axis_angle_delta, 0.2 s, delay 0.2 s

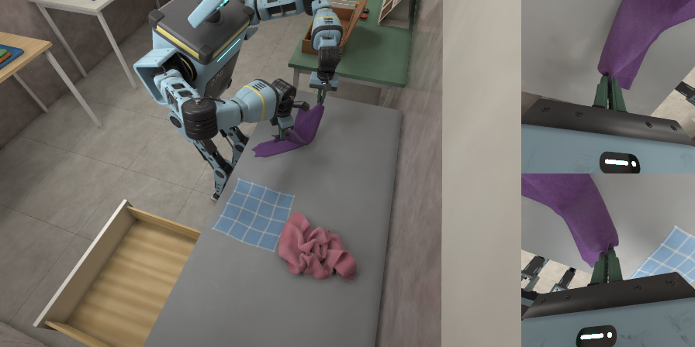R 464 -149 968, 2 1 -100, 73 -68 1, 4. L 527 109 967, -1 1 -100, -97 -23 1, 4. Base. Camera 773 -843 1792, -30 49 -82, 88 47 -4

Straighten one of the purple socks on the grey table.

right position: -3.4 0.1 -5.4; rotation: -0.94 0.31 0.12 0.3; gripper: 0.3
left position: -3.3 1.1 -5.4; rotation: -0.92 -0.04 -0.38 0.4; gripper: 0.4
base: 0.0 0.0 0.0
